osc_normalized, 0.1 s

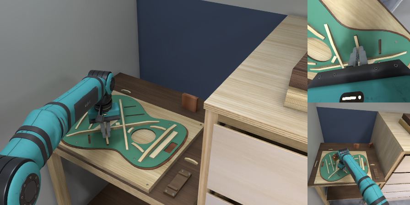R 622 19 24, 0 0 -100, -45 89 0, 6. Camera -284 -397 822, 80 20 -56, 23 -97 -2

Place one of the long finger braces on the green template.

[-0.001, -0.002, -0.011, 0.000, 0.000, 0.000, 0.99]
